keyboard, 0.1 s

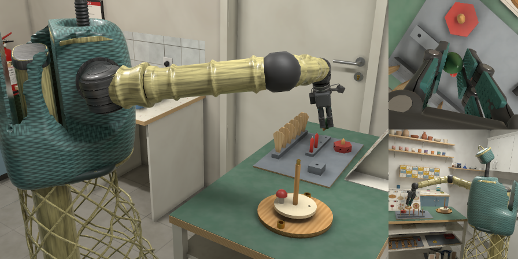R 510 660 1644, 24 96 15, -19 20 -96, 24. Base. Camera 1667, -1 39 92, 100 2 0

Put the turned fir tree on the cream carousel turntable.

> a6 r4 s18 i1 e6 j2 x9
